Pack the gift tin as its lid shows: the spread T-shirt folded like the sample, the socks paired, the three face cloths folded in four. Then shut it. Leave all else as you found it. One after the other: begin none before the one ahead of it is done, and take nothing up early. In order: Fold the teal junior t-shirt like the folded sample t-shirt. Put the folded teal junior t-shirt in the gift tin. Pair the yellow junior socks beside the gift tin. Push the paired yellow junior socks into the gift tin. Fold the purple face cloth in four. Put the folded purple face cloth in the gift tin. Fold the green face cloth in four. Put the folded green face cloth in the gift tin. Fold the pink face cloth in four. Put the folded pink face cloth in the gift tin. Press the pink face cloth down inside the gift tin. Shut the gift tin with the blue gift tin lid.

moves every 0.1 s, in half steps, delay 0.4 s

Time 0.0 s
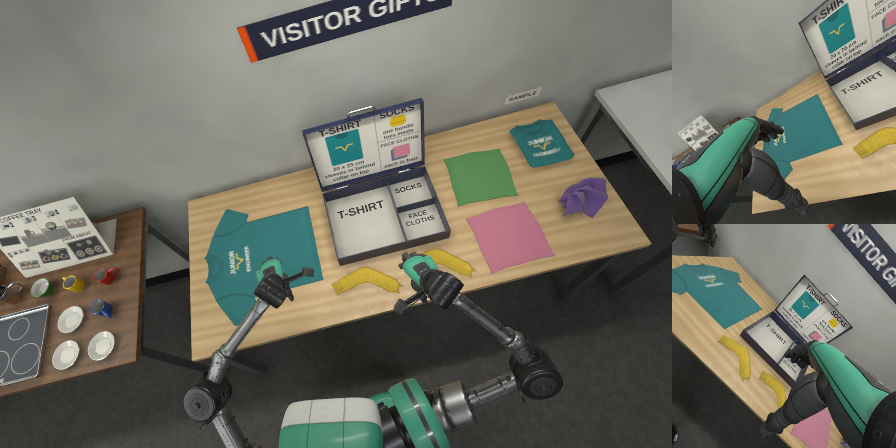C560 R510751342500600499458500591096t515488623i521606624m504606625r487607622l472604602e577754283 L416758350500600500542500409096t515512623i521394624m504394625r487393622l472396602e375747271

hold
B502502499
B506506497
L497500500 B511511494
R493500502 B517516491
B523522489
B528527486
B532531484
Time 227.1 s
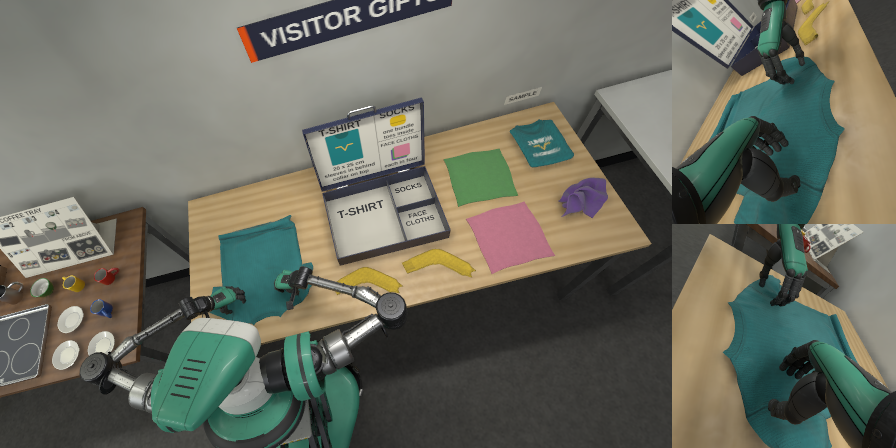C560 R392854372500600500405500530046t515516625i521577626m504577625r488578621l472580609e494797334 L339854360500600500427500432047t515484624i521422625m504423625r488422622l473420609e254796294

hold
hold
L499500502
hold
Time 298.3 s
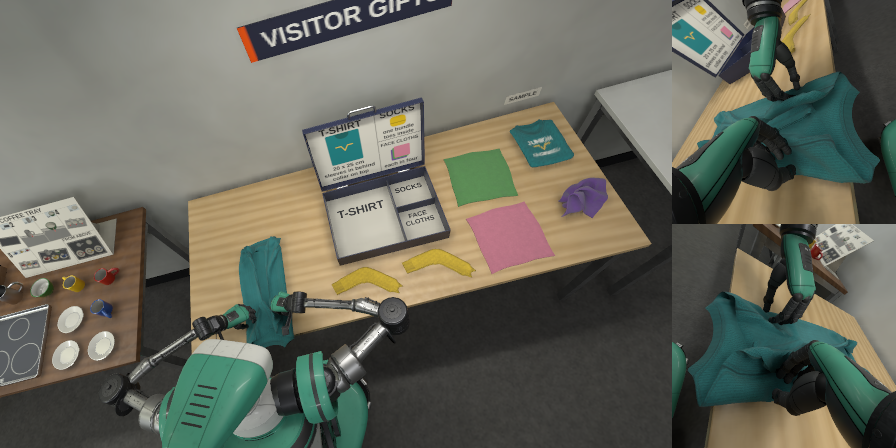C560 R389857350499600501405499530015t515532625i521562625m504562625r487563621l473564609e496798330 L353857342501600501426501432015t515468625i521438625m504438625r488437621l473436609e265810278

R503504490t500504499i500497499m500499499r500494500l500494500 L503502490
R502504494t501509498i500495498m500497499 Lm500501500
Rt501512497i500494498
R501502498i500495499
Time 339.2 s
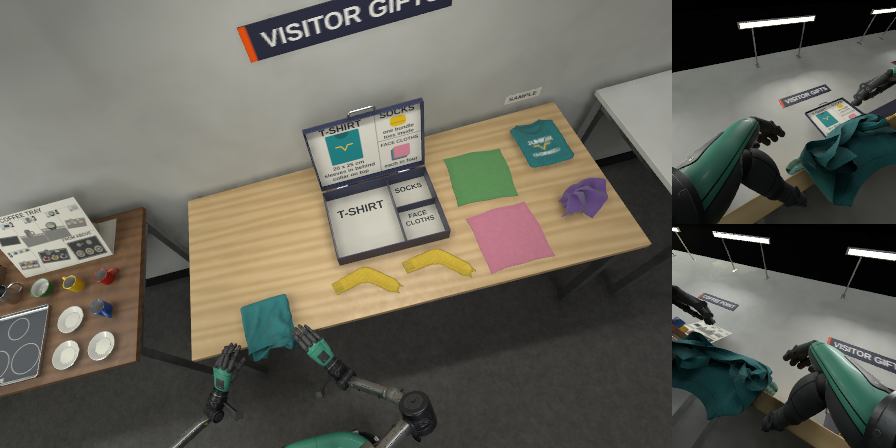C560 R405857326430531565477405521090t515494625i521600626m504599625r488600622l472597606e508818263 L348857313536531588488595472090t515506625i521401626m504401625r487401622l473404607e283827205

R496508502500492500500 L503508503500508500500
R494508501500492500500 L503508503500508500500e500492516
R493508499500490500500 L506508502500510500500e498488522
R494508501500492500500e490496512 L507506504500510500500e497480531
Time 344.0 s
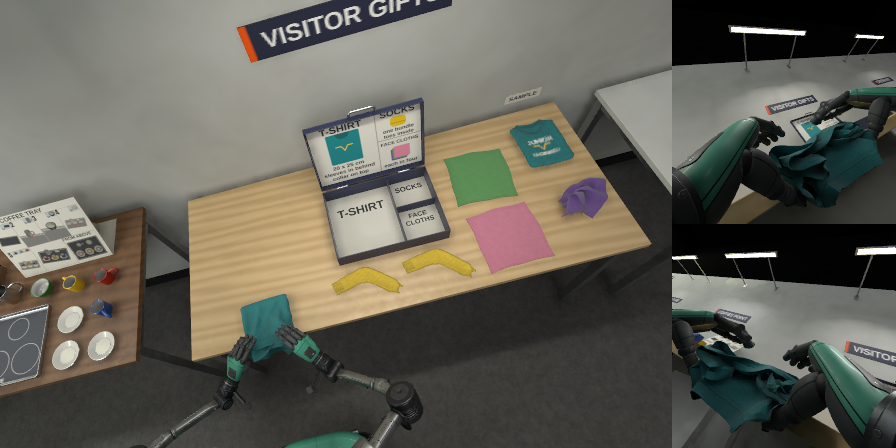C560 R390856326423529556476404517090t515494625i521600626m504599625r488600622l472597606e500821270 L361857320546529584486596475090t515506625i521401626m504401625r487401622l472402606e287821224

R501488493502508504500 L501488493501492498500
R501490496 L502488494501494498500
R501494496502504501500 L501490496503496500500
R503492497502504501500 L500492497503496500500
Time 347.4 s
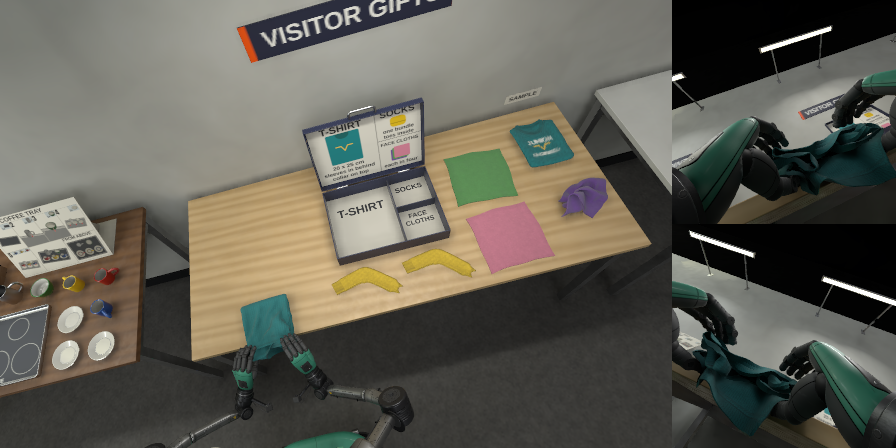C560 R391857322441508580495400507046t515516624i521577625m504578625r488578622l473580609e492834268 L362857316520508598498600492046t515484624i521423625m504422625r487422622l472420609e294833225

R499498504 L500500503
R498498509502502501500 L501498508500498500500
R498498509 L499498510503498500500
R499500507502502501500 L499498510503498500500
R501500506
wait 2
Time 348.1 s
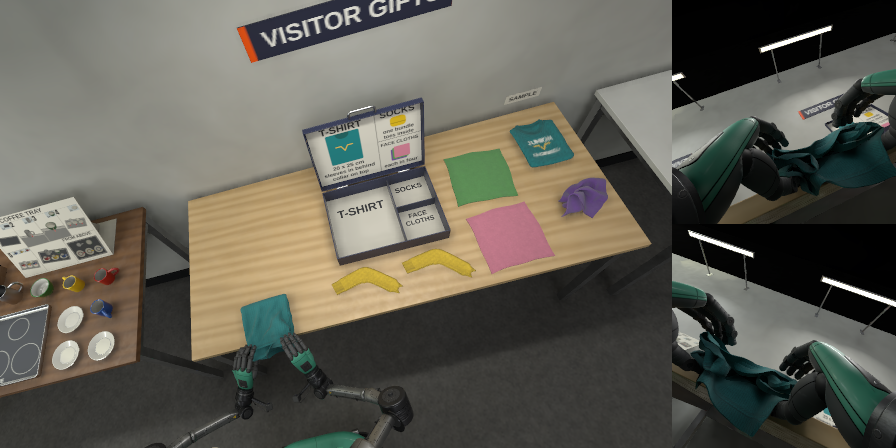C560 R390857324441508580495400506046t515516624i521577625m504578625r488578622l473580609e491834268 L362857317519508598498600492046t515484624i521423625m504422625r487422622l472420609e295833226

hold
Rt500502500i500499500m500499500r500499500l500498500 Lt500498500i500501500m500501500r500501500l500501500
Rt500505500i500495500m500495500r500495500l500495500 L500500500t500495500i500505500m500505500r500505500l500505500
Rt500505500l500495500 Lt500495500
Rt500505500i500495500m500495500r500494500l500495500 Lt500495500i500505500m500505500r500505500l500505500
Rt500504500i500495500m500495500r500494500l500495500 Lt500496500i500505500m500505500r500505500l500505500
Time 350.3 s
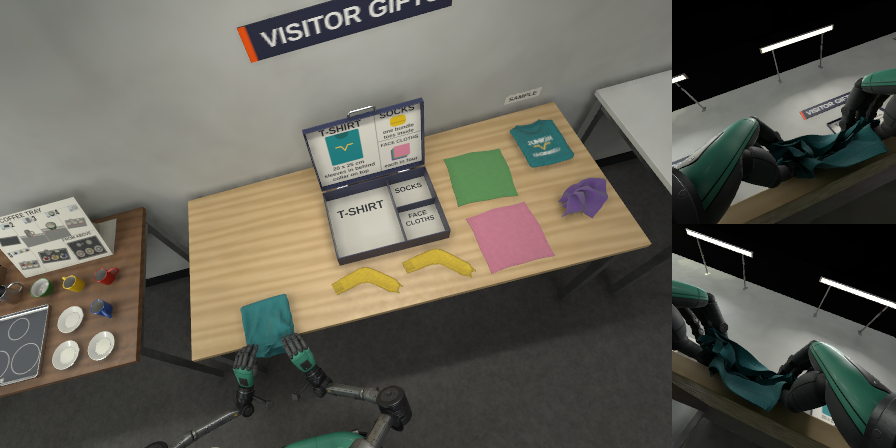C560 R390857324442507581496400506007t515533626i521556626m504554627r488549622l472554609e491834268 L362857318518507598499600493007t515467626i521444626m504445626r487448622l472447609e295834227

Rt504538484i498483492m502489493 Lt503460484i498519492m501510494
Rt504537483i498481491 Lt504459483i498518492
Rt504536484
Lm500511494
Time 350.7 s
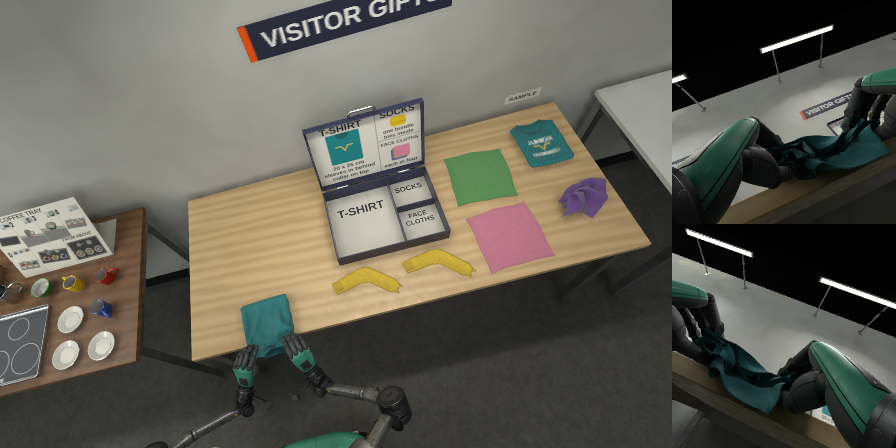C560 R390857324442507581496400506006t515531626i521553626m503551627r488548622l472549609e491834268 L362857318518507598499600493006t515469626i521449626m504448627r487452622l472451609e295834227

L500500500
R499500502 Li498520491
Ri495481492 Lt504461482
L499500502
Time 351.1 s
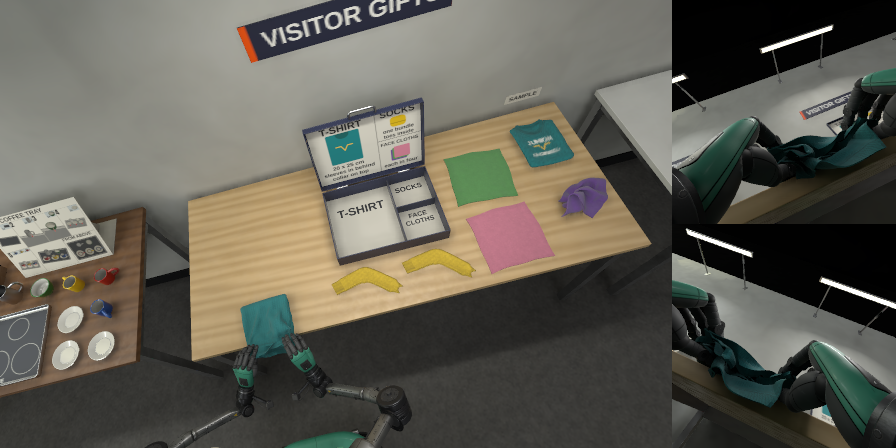C560 R390857325442507581496400506005t516534625i523553626m506553628r487548622l472549609e491834268 L362857318518507598499600493004t515467626i521448626m505448627r487452623l472451609e295834227

hold
Rm499485492
R500500500
hold
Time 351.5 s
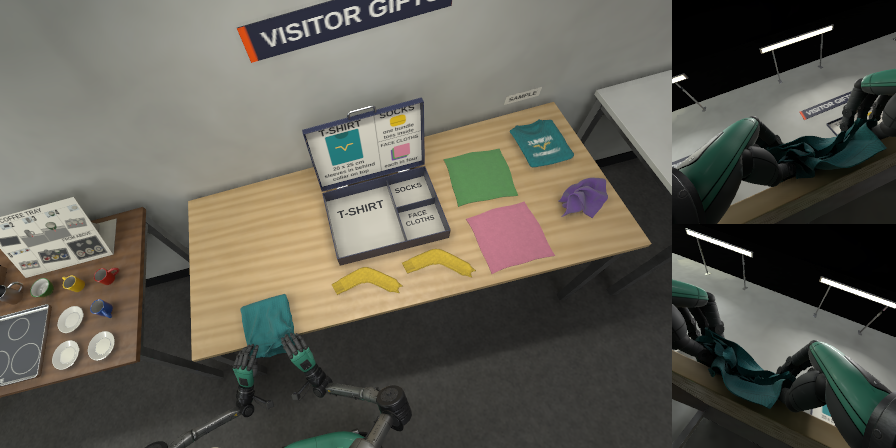C560 R390857325442507581496400506005t517534625i524553626m506554628r487548622l472549609e491834268 L362857318518507598499600493004t515466626i521447626m503448626r487452622l472451609e296834227

L500500500
R500500500
hold
hold
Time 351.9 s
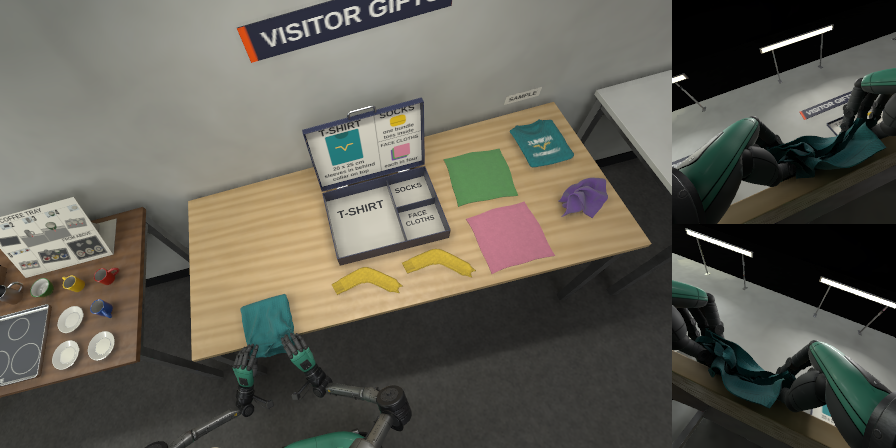C560 R390857325442507581496400506005t517534625i525553626m508553628r487548622l472549609e491834268 L362857318518507598498600493004t515466626i521447626m503448627r487452622l472451609e296834227

R500500500 L499500502
hold
hold
R500500500 L500500500
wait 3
R502494501498502499500e502492504 L498494499498500499500
R503486503496500499500 L496486499496500499500
R505476504493500499500 L493476499494500498500
R506468505491500498500 L493470502491500498500
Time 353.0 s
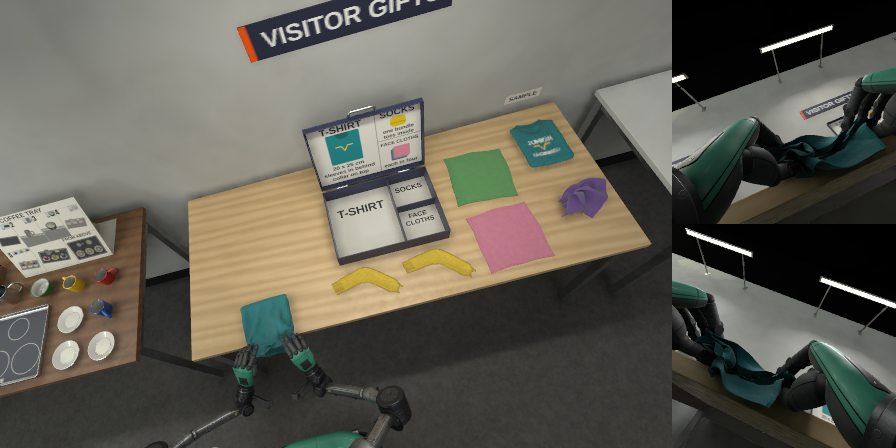C560 R390857325442507581496400506005t517534625i525553626m508553628r487548622l472549609e490834268 L361857319518507598498600493004t515466626i521447626m503448627r487452622l472451609e296834227

R505464507488500498500 L492464504488500498500
R504462508488500498500 L493462505487500497500
R504462511487500497500 L494462508487500497500
R503464513486500498500 L491464511485500496500
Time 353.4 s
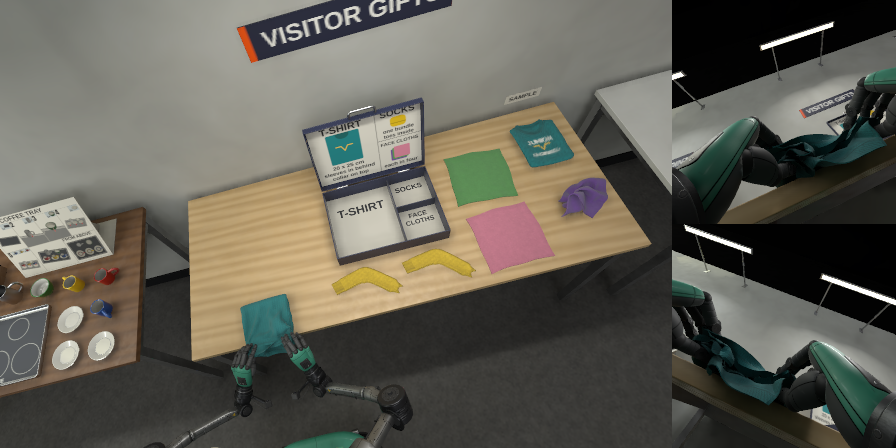C560 R391854326442511581495401510005t517534625i525553626m508553628r488548622l472549609e493831269 L360854319518510598500599490004t515466626i521447626m503448626r487452622l472451609e293831225

R503466515486500498500 L491464514485500496500e484472497
R502464517486502498500 L491466514487500497500
R502464517485502496500 L493466515487500497500
R500466516485500496500 L493466515485498496500
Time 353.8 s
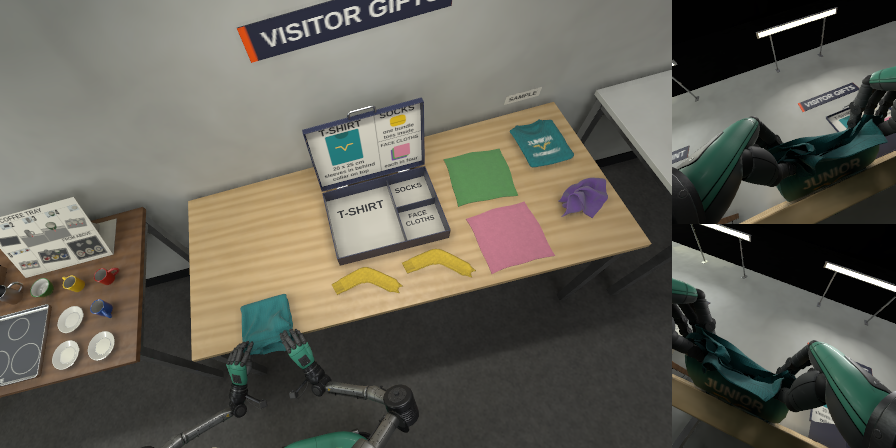C560 R392847328442519579493402519005t517534625i525553626m508553628r488548622l472549609e498826268 L359847320519519596502598480004t515467626i521447626m503448626r487452622l472451609e289826223

R500466518484500497500e510472506 L493466515484498497500
R500466518486500498500 L492466516484500497500
R500466518487500497500 L490466518485500496500
R499468520485502496500 L493466518487500497500
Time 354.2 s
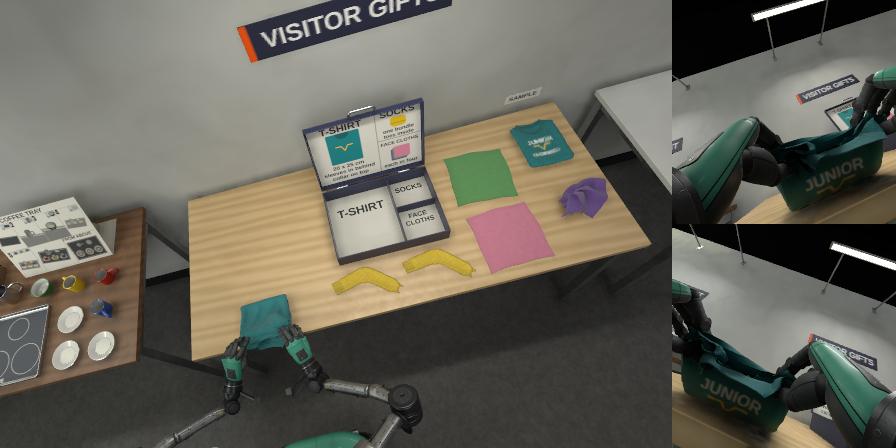C560 R391840331443529577491405529005t517534625i525553626m508553628r488548622l472549609e501822268 L358840324520528594505595470004t515467626i521447626m503448626r487452622l472451609e286822222

R501468521485502496500 L493466518486498498500
R499466520484500497500 L493468518484498497500
R499466520484500497500 L492468519484500497500e495470506
R499466523485502496500 L492468519484500497500e495468509
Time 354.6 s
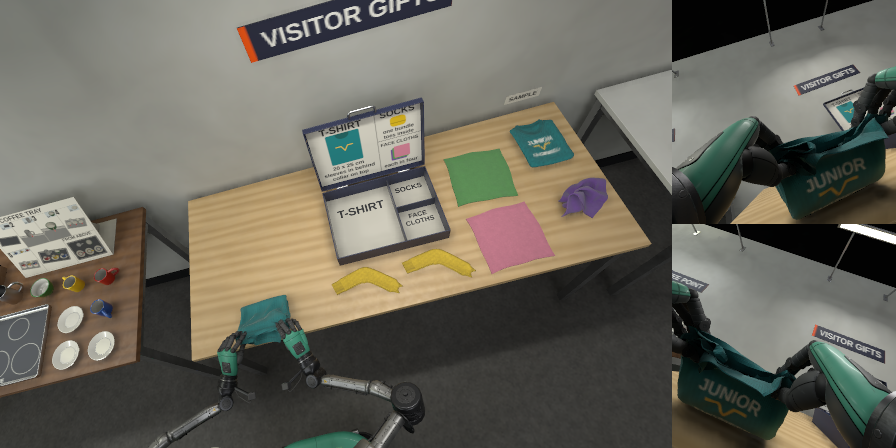C560 R391833335443538573489409539005t517534625i525553626m508553628r488548622l472549609e502817270 L357834327521538590508591460004t515467626i521447626m503448626r487452622l472451609e284817222

R499468523485502496500 L491468521486500498500e497470510
R499472523484500497500 L491472521486498498500
R499468526484502497500 L491470524484498497500
R499468526485502496500e495466512 L492470522484500497500
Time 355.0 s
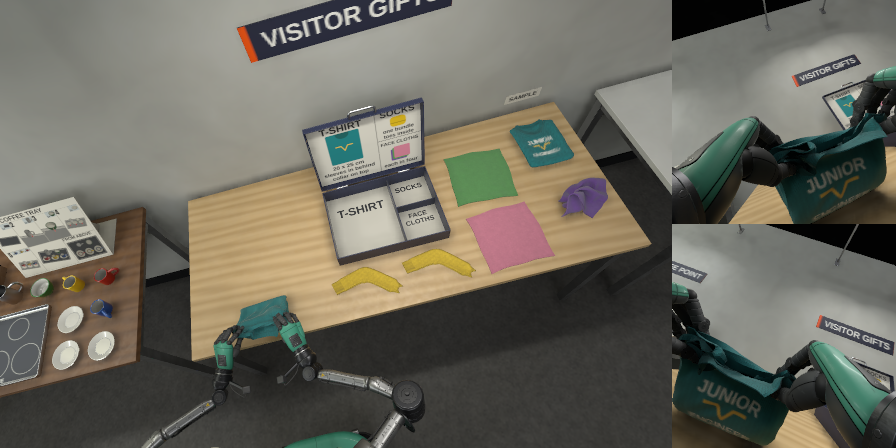C560 R390827339444547568487414549005t517534625i525553626m508553628r488548622l472549609e502812271 L356827331522547585509586450004t515467626i521447626m503448626r487452622l472451609e284812224

R501472521488502495500e494468510 L492472519487500497500
R499478517490500497500e496476507 L492478516488498498500
R501484514491500498500e495484506 L494484513493498499500
R503488513e496488505 L494488510494498501500
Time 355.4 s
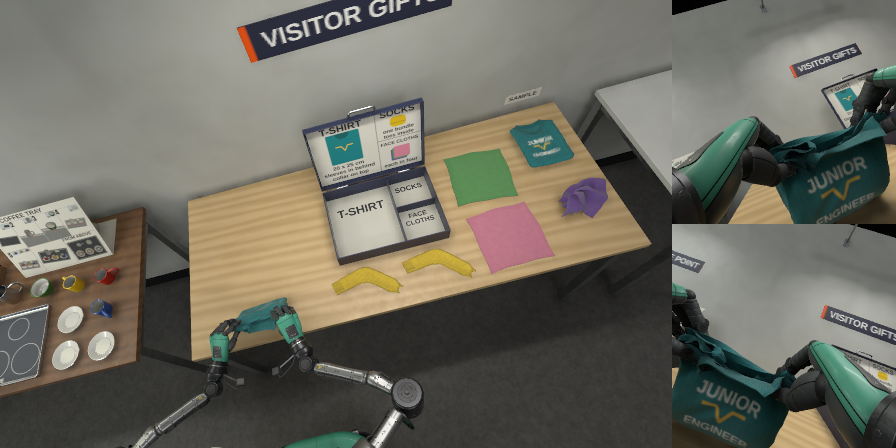C560 R389821343446556563485420558005t517533625i525553626m508553628r488548622l472549609e501807274 L355821336523556580511580441004t515467626i521447626m503448626r487452622l472451609e283806226

R502494507497502500500
hold
hold
hold
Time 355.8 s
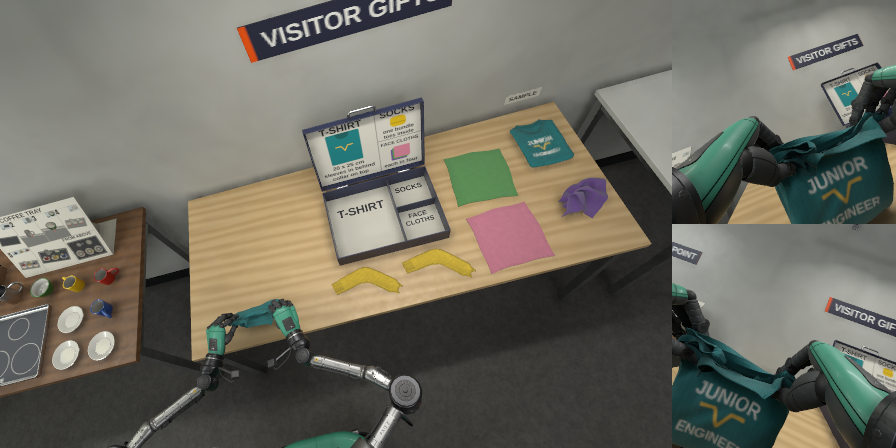C560 R388817346446561558484425564005t517533625i525553626m508553627r488548622l472549609e500803275 L354818338524561576512576436004t515467626i521447626m503448626r487452622l472451609e284803228

hold
hold
hold
hold
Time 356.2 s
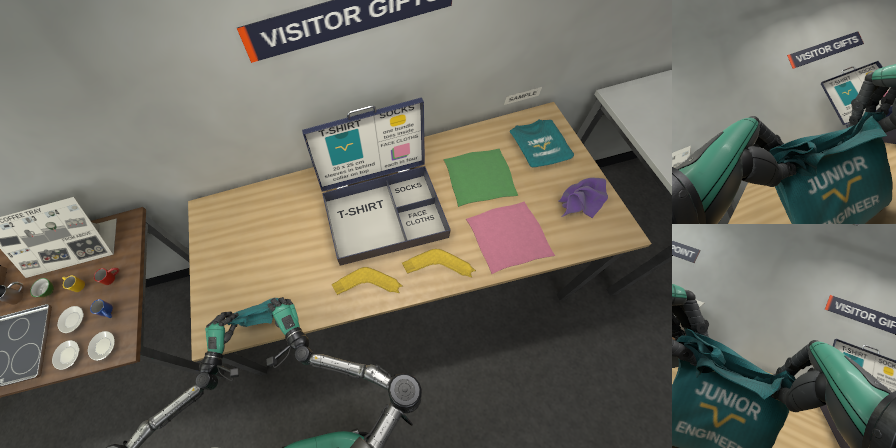C560 R388817346446561558484425564005t517533625i525553626m508553627r488548622l472549609e500803275 L354817339523561575512575435004t515467626i521447626m503448626r487452622l472451609e284802228

hold
hold
R503494503497500497500 L497494500496500499500
R503486503493500496500 L497488500493500499500
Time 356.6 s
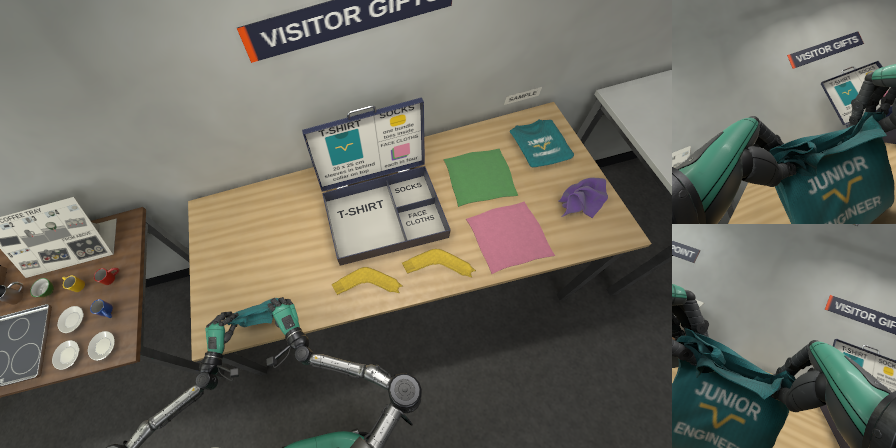C560 R388817346446561558484425564005t517533625i525553626m508553627r488548622l472549609e500803275 L354817339523561575512575435004t515467626i521447626m503448626r487452622l472451609e284802228

R505478504490502497500 L494478501490498499500
R504474501487502497500 L496474499486498498500
R504468498484502494500 L497468497483498499500
R504464498482500493500 L497466497481498497500
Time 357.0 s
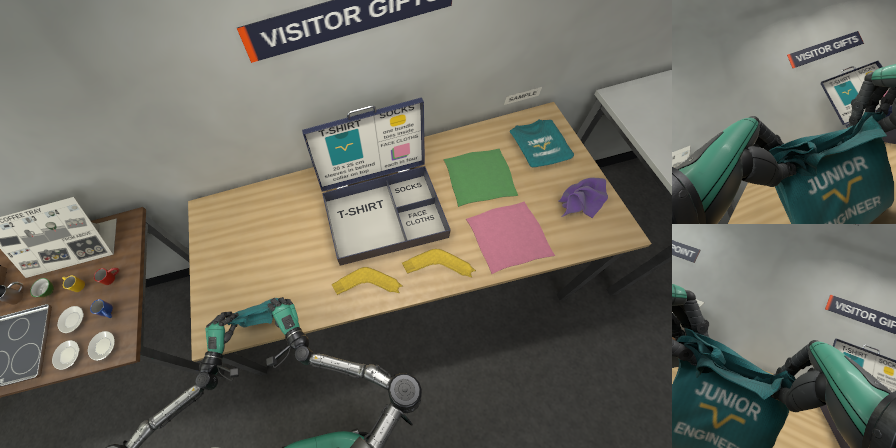C560 R388816347447563557483426565005t517533625i525552626m508553627r488548622l472549609e500801276 L354816339524563574513574434004t515467626i521447626m503448626r487452622l472451609e284801228

R505464497481500495500 L498466496480500499500
R504466495481500495500 L497466495480500499500
R505466494481502495500e494458501 L498466493480500499500
R505466494480502493500 L498468493480498499500
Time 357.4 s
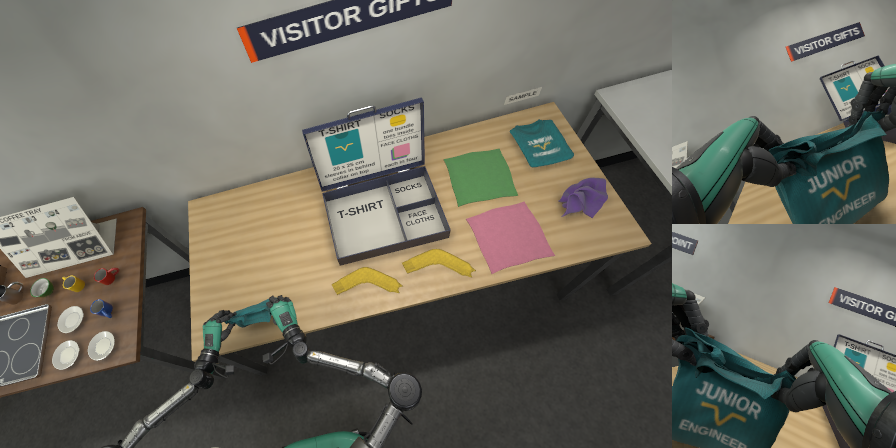C560 R388811346449570550481434572005t517533625i525552626m508553627r488548622l472549609e500795276 L354811338525569568514566427004t515467626i521447626m503448626r487452622l472451609e284795229

R504466493481500492500 L498468490478498498500
R505470491481500492500 L498470490478498498500
R506470490482500493500 L499470489480500499500e507468504
R507470485481500495500 L500472484480500499500e507466501
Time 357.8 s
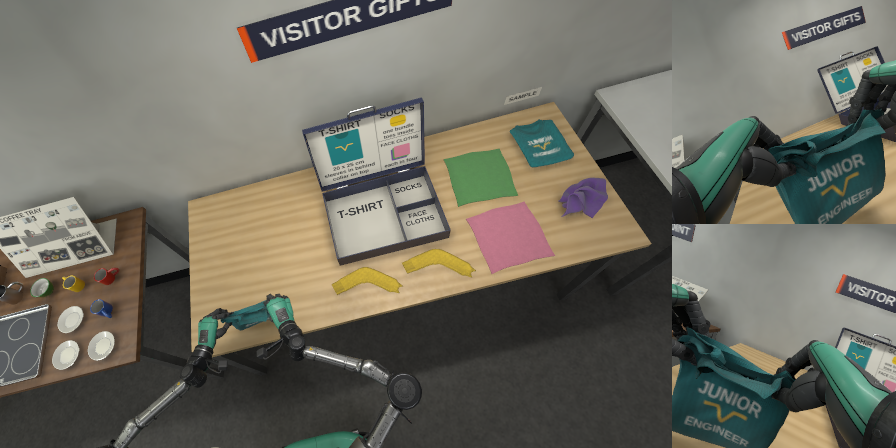C560 R389804344451577541479445581005t516533626i525552626m508553627r488548622l472549609e499787276 L355804337527578557515555418004t515467626i521448626m503448626r487452622l472451609e285787230

R507472480480500493500 L502472478480500499500
R508470475481500492500 L502470476480498499500
R509474471481500492500 L503476471479498501500
R509474471482500493500 L503476469480500499500
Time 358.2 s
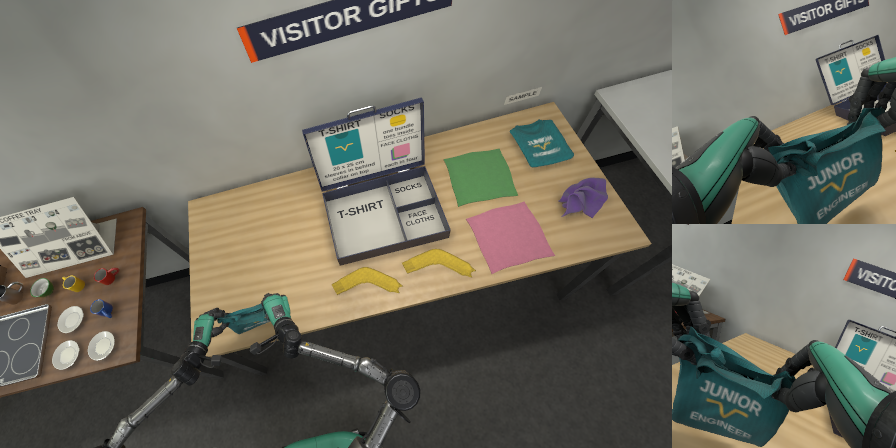C560 R389798342455584529476457587005t516533626i525552626m508553627r488548622l472549609e497782277 L355798334528584545516543411004t515467626i521448626m503448626r487452622l472451609e286781230

R509478474484500494500 L503478471483500499500
R509482476485500493500 L502484476484500500500
R507486482490500494500 L501488483489500501500
R505490488493500496500 L500490487492500501500
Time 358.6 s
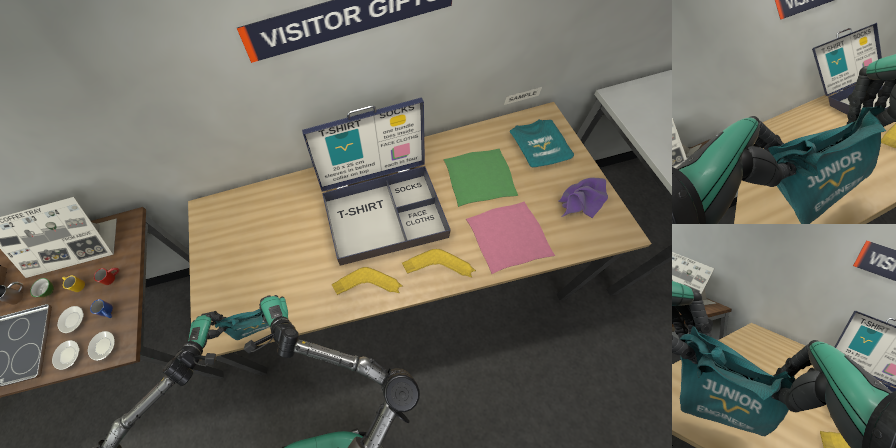C560 R391793335459590518475470592004t516533626i525552626m508553627r488548622l472549609e496778276 L357793328529590533516530406004t515467626i521448626m503448626r487452622l472451609e287776230

R504496495 L498496493
R503498500
hold
hold
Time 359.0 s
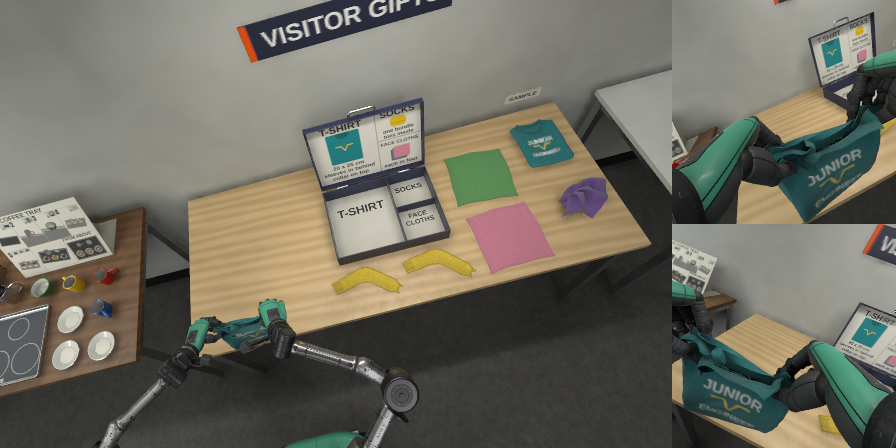C560 R392790330462592510473479594004t516533626i525552626m508553627r488548622l472549609e496776276 L358790323530592525516521404004t515467626i521448626m503448626r487452622l472451609e288774230

L496500502499498502500
hold
L497500500
B501499500
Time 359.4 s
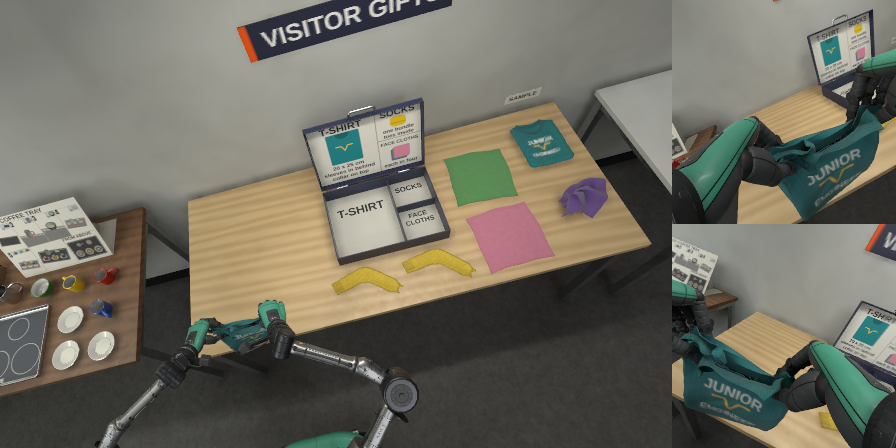C560 R392789330462592509473480594004t516533626i525552626m508553627r488548622l472549609e496775276 L358789322530592524516520403004t515467626i521448626m503448626r487452622l472451609e288774230

B503495500
B507490500
B511485500
B515480500
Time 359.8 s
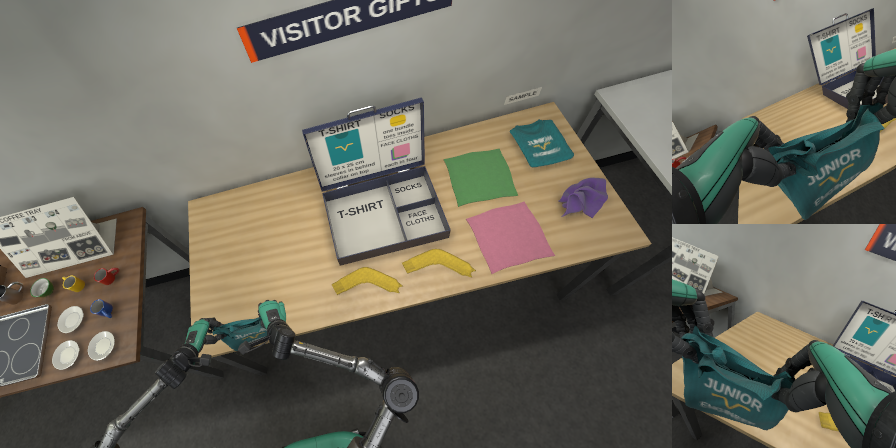C560 R392789330462592509473480594004t516533626i525552626m508553627r488548622l472549609e496775276 L358789322530592524516520403004t515467626i521448626m503448626r487452622l472451609e288774230

B519475500
B523470500
B526465500
B528461501
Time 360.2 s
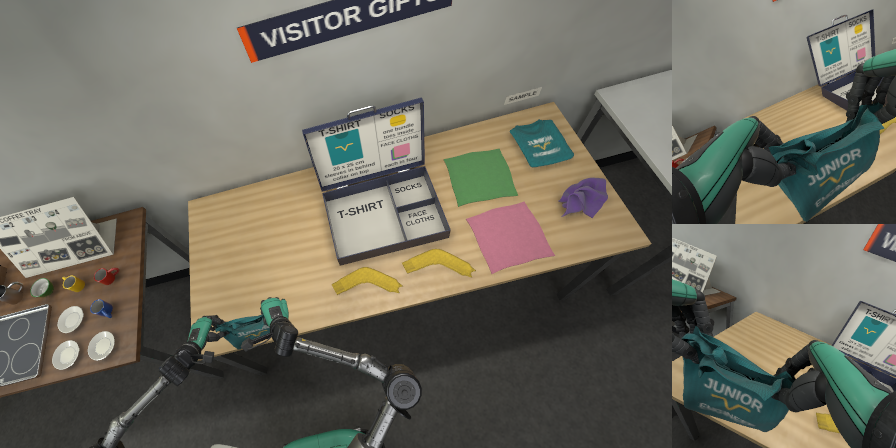C560 R396789334463592509473480594004t516533626i525552626m508553627r488548622l472549609e501775282 L362789326530592524516520403004t515467626i521448626m503448626r487452622l472451609e293774236

B531458501
B534455500
B536452500
B537450500
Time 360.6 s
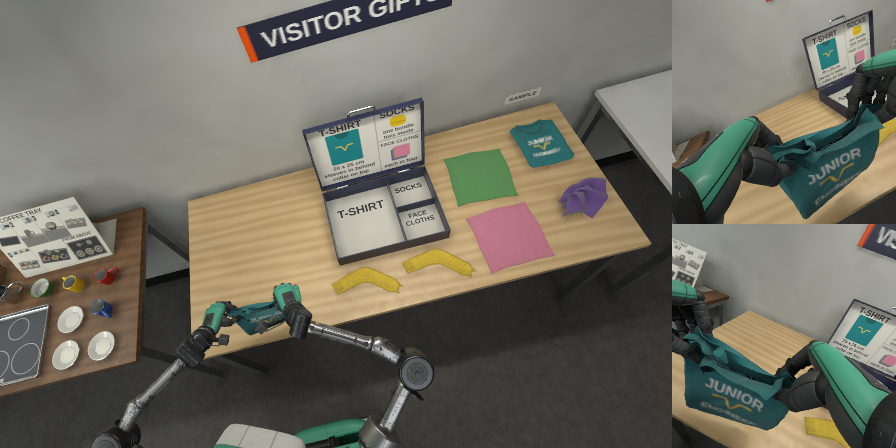C560 R406789347463592509473480594004t516533626i525552626m508553627r488548622l472549609e512775295 L372789339530592524516520403004t515467626i521448626m503448626r487452622l472451609e304774249

B539448500
B540446500
B540445501
B540445501
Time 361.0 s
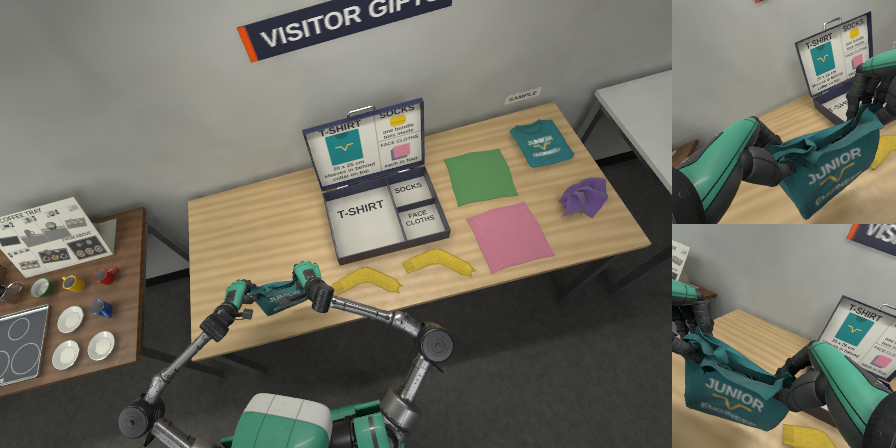C560 R422789365462592509473480594004t516533626i525552626m508553627r488548622l472549609e528775314 L388789357530592524516520403004t515467626i521448626m503448626r487452622l472451609e321774268

B540446500
B540447500
B539448500
B537450500
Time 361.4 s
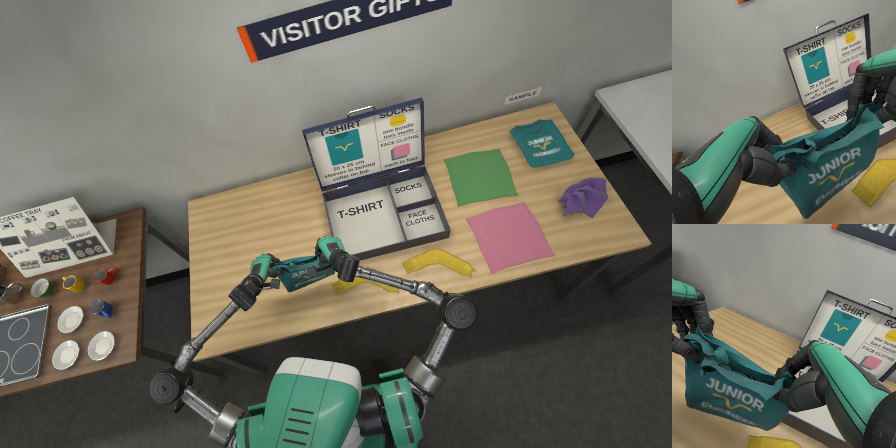C560 R441789387462592508473480594004t516533626i525552626m508553627r488548622l472549609e547775336 L407789379530592524516520403004t515467626i521448626m503448626r487452622l472451609e339774289

B535453500
B533456500
B531459501
B528462501
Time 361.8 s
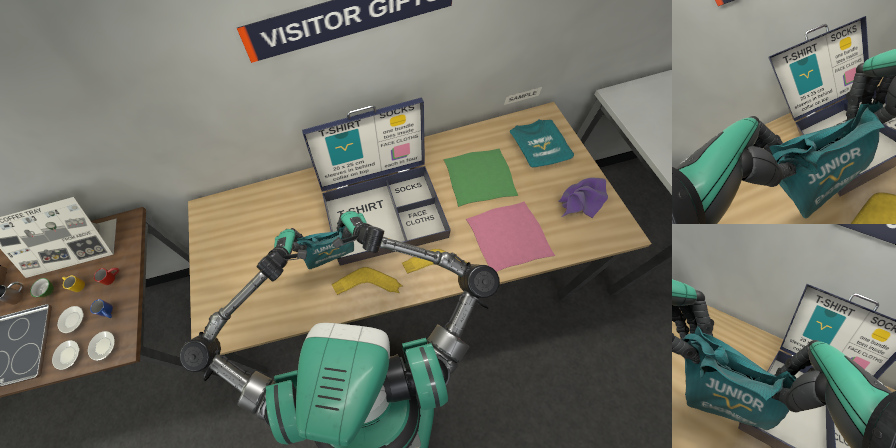C560 R459789408462592508473480594004t516533626i525552626m508553627r488548622l472549609e565775357 L425789400530592524516520403004t515467626i521448626m503448626r487452622l472451609e357774310

B525466500
B521471500
B517477500
B514481500
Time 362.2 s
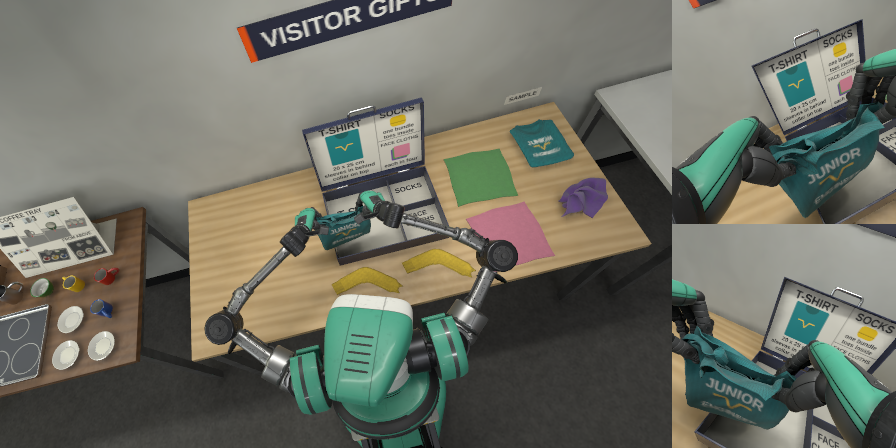C560 R474789425462592508473480594004t516533626i525552626m508553627r488548622l472549609e579775374 L440789417530592524516520403004t515467626i521448626m503448626r487452622l472451609e371774327

B510486500
B506492500
hold
hold
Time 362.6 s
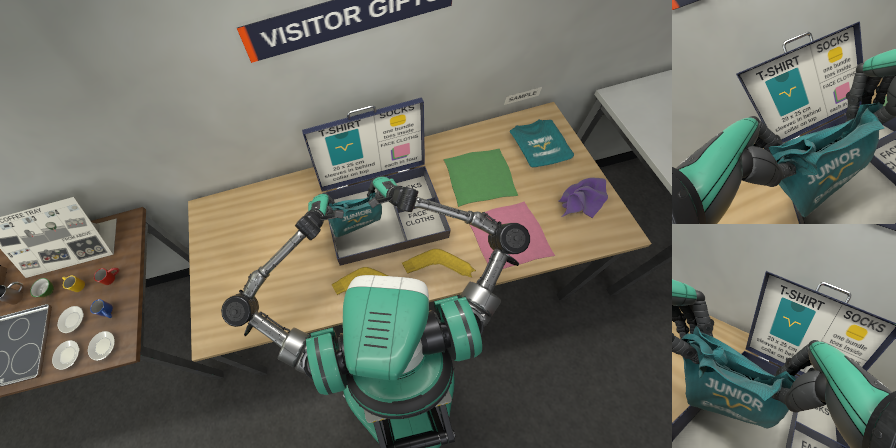C560 R483789436462592508473481594004t516533626i525552626m508553627r488548622l472549609e588775383 L449789428530593524516519403004t515467626i521448626m503448626r487452622l472451609e380774337

hold
hold
hold
R502500501500500500500 L502500501500500500500
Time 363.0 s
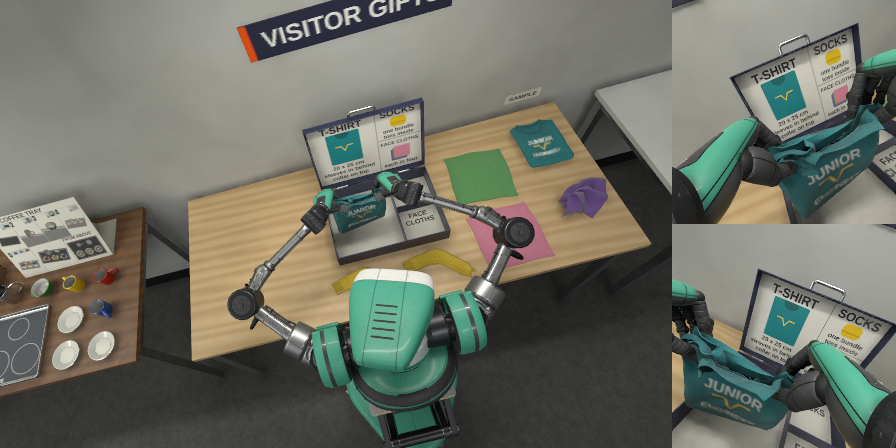C560 R486789439462592508473480594004t516533626i525552626m508553627r488548622l472549609e589775385 L452789431530592524516519403004t515467626i521448626m503448626r487452622l472451609e382774339

hold
hold
hold
hold
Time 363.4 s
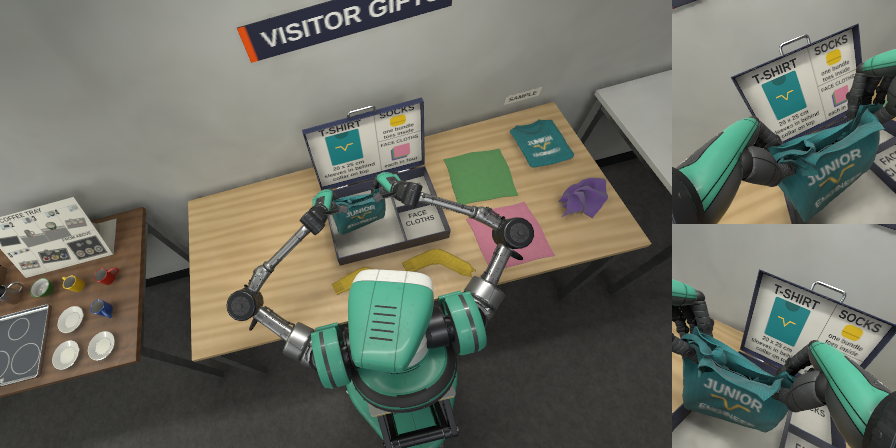C560 R486789439462592508473480594004t516533626i525552626m508553627r488548622l472549609e589775385 L452789431530592524516520403004t515467626i521448626m503448626r487452622l472451609e382774338

hold
hold
hold
hold
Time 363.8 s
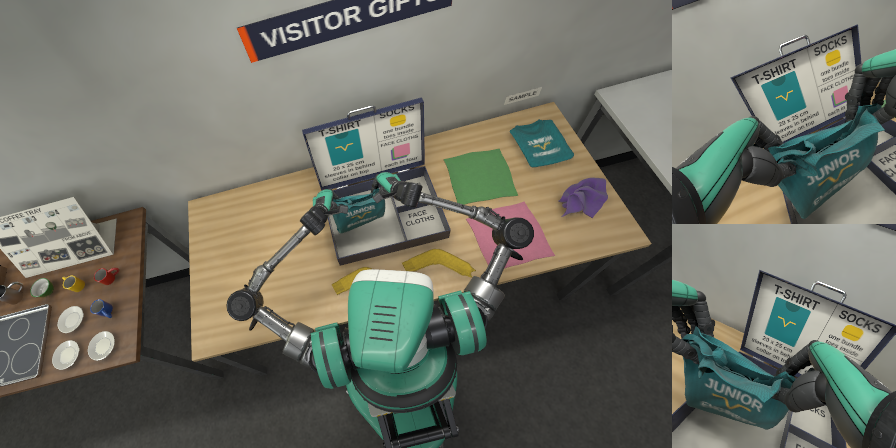C560 R485789438462592509473480594004t516533626i525552626m508553627r488548622l472549609e589776385 L452789431530592524516520403004t515467626i521448626m503448626r487452622l472451609e382774338

hold
R504500495 L502500494
R508502491498500499500 L505502491499500502500
R510504485497500497500 L509504486496500502500
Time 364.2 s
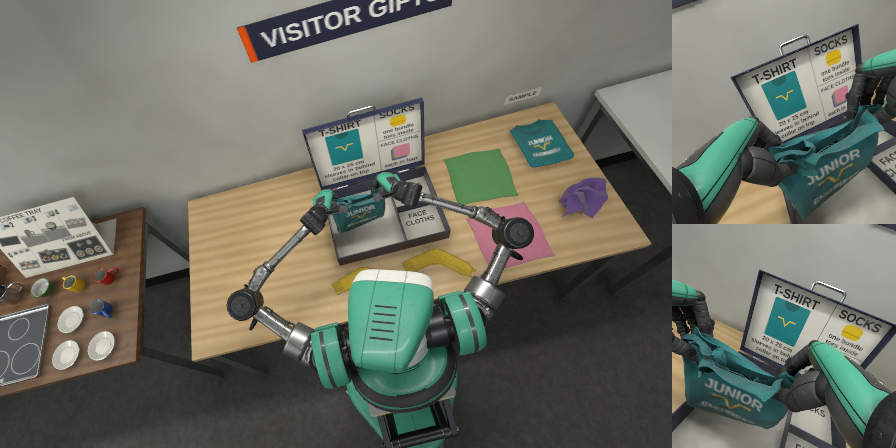C560 R485789439462592509473480594004t516533626i525552626m508553627r488548622l472549609e589776385 L451789431530592524516520403004t515467626i521448626m503448626r487452622l472451609e382774338

R514506480 L513506482496502502500
R515508479498500496500 L512508479496502502500
R515510476497498495500 L512510476496502502500
R512510476494498495500 L511512475494500501500
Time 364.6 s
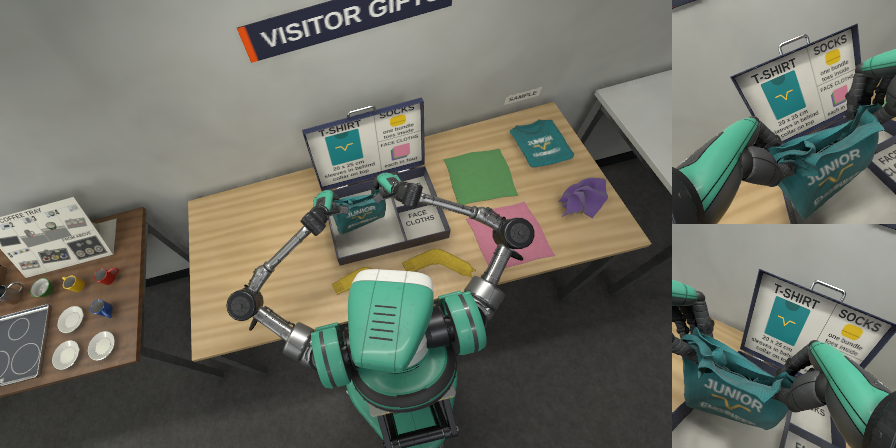C560 R486790437463592508473481594004t516533626i525552626m508553627r488548622l472549609e590776385 L452790430530593524516519403004t515467626i521448626m503448626r487452622l472451609e382774339

R511512475493500496500 L508514475492500501500
R509514476493500496500t503537483 L508514475490500499500
R508514475493500496500 L508514475490500499500
R508512478493500496500 L507514480492500501500
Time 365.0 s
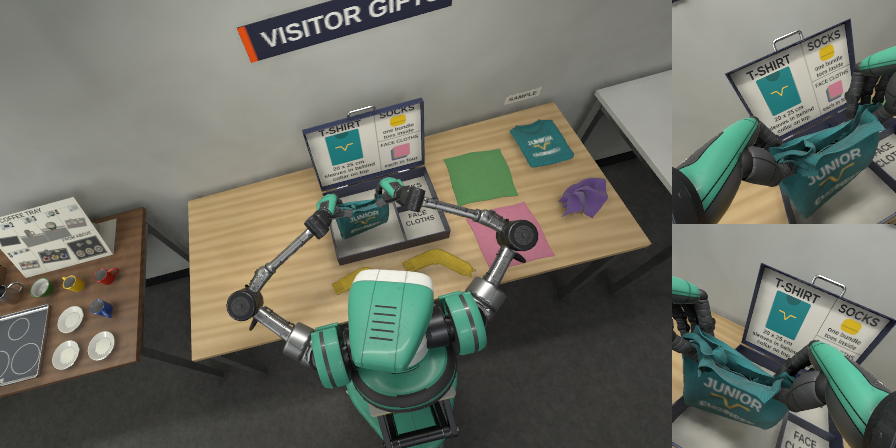C560 R489792433465594506472483595004t516533626i525552626m508553627r488548622l472549609e593777383 L455792425529593521515517403004t515467626i521448626m503448626r487452622l472451609e381774338

R505512481493500496500 L504512483494500501500
R505510488494500498500 L504510485494500501500
R502506491 L502506488
R502502494
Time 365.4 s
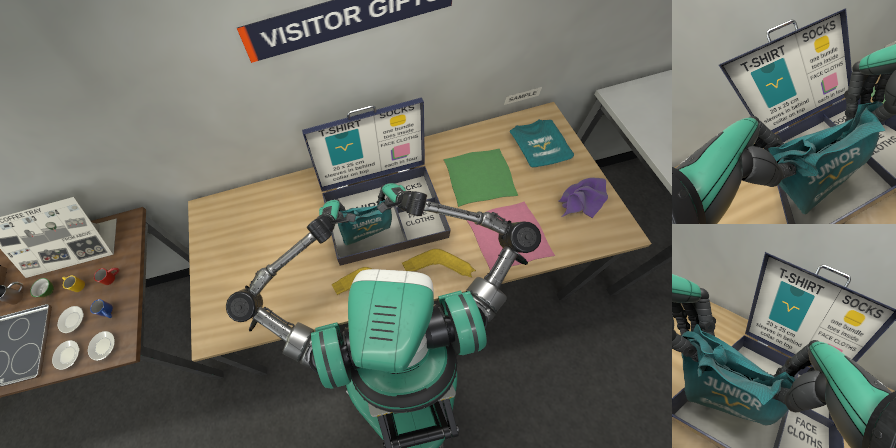C560 R491795428467594502472489595004t516533626i525552626m508553627r488548622l472549609e594777382 L457795420529594515515511402004t515467626i521448626m503448626r487452622l472451609e381774338

R503500497498500499500
hold
R500500500
hold
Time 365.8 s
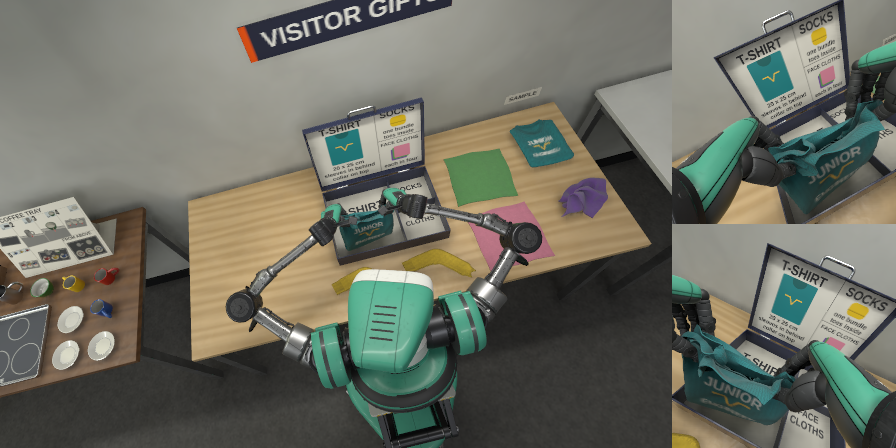C560 R491797425468595499472492596004t516533626i525552626m508553627r488548622l472549609e595778382 L458797417529595512515508402004t515467626i521448626m503448626r487452622l472451609e381775337

R500502500 L500502500
R500516503498498499500e493542518 L499516502497502500500e499546520
R499536504e483594536 L499534504e498600543
R499556507497500497500e476624545 L498554506496500499500e502632554
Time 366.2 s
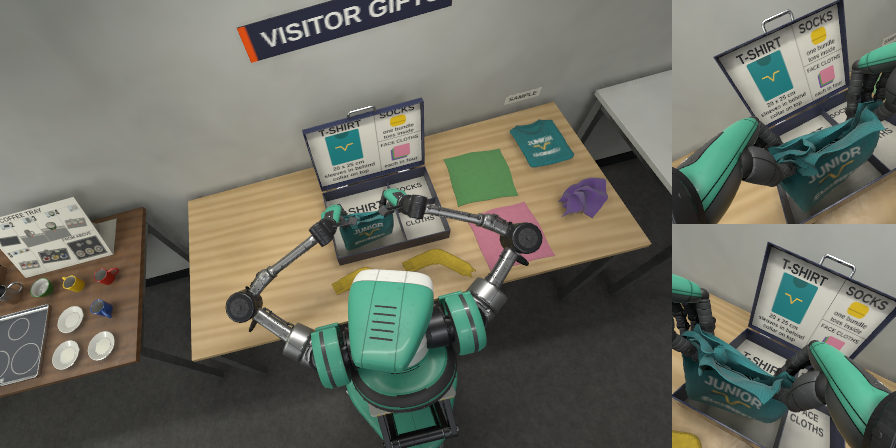C560 R492797425469595499472492596004t516533626i525552626m508553627r488548622l472549609e595777382 L458797417529595512515508402004t515467626i521448626m503448626r487452622l472451609e381775337

R501550506e475618539 L498548506e507624548
R501544498e472612537 L500544497500500500500e511616546
R502524494e468596536 L499522494e516600547
R502504494e467570530 L501504493502500501500e521572541
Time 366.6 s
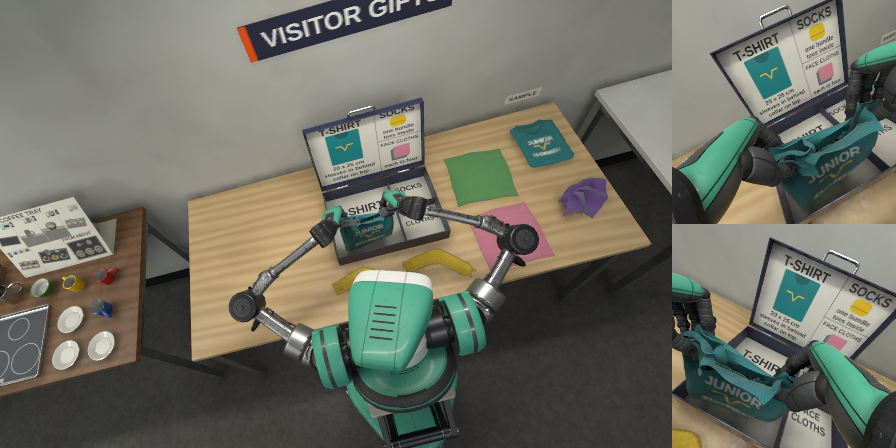C560 R491802425469595498472493596004t516533626i525552626m508553627r488548622l472549609e592793387 L458802418529595511515507401004t515467626i521448626m503448626r487452622l472451609e381791344

R503496497501500498500e479536516 L501496496502500501500e515536523
Le505508507
hold
L498502499
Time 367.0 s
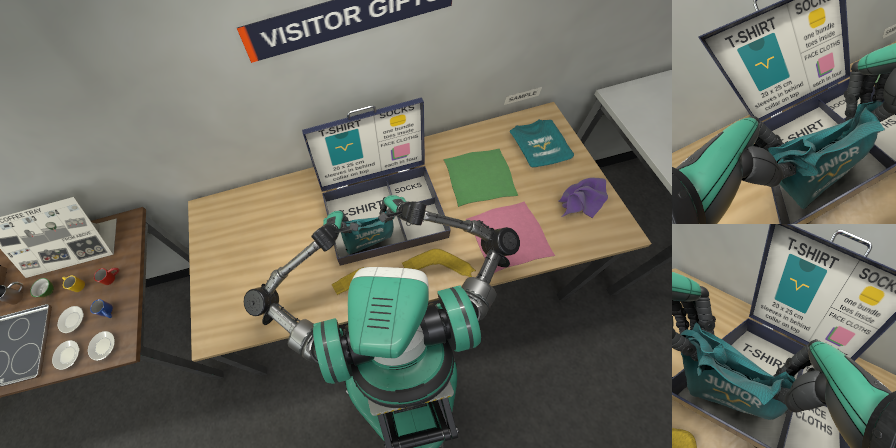C560 R491810425469595497472493596004t516533626i525552626m508553627r488548622l472549609e585814395 L458810418530595511515507401004t515467626i521448626m503448626r487452622l472451609e384813354

hold
hold
hold
hold
